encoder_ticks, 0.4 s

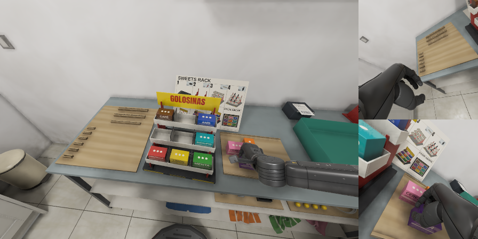R joints 87 61 -120 127 12 -66 107, 434 -247 65, 21 1 -98, 96 -16 21, 3, tips 15 33 124, 16 60 125, 6 43 74, -10 40 66, -21 39 60. L joints 108 136 -71 139 93 -84 19, 167 480 292, 0 0 -100, -96 -29 0, 18, tips 13 -29 124, 21 -62 125, 4 -62 125, -10 -40 66, -22 -39 60. Torso joints 313. Base. Camera 85 8 610, 73 7 -68, 9 -100 0
3035,2736,681,3492,2182,1297,3263,3,15,33,124,16,60,125,6,43,74,-10,40,66,-21,39,60,3278,3598,1239,3624,3104,1090,2259,18,13,-29,124,21,-62,125,4,-62,125,-10,-40,66,-22,-39,60,313,0,0,2048

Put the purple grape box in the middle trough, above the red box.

3094,2748,679,3524,2237,1283,3237,4,15,34,124,16,60,126,6,43,74,-10,41,66,-21,39,60,3278,3597,1241,3624,3105,1090,2260,18,14,-29,125,21,-62,125,5,-62,125,-10,-40,67,-21,-39,60,313,0,0,2048
